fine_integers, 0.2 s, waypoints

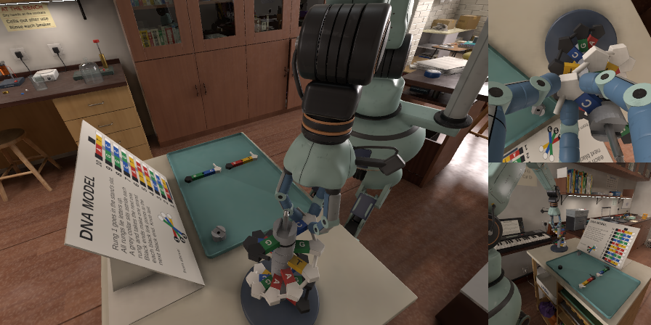R 518 159 217, 6 2 -100, 99 9 6, 19, tips 0 -17 146, 15 10 147, -15 8 146. Base. Camera 754 290 520, -51 -62 -60, -75 66 -5
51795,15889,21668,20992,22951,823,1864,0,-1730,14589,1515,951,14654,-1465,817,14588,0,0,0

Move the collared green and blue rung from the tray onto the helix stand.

51798,15889,21268,20984,22943,848,341,-100,-706,14174,-385,-149,13454,-165,517,13988,6,-3,0
